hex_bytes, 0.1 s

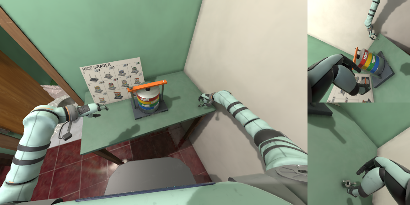R 369 625 483, 0 100 1, -27 -1 96, 23, tips 13 15 105, 13 64 105, 5 36 62. L -253 435 275, 16 90 40, -80 35 -48, 22, tips 13 -15 104, 13 -64 105, 6 -37 63. Base. Head -5 49. Camera 672, 0 79 61, 100 0 0

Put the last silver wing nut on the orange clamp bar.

7FB80385E80F806801B8C800800800800800800800800800800800800800800800B83800800800800800800800800800800800800800800
